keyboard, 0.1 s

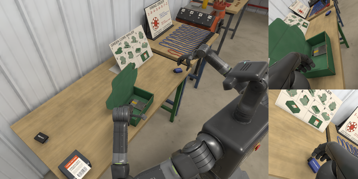R 373 862 1104, -3 100 2, -63 -4 78, 66, tips 15 7 125, 21 87 125, 4 87 125, -12 88 122, -28 90 109. L -30 843 610, 1 100 8, -13 8 -99, 62, tips 15 -8 124, 21 -85 125, 4 -85 125, -12 -86 122, -27 -88 109. Base. Camera 1796, 0 71 71, 100 0 0

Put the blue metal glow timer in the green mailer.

R> d1 f1 w17 e3
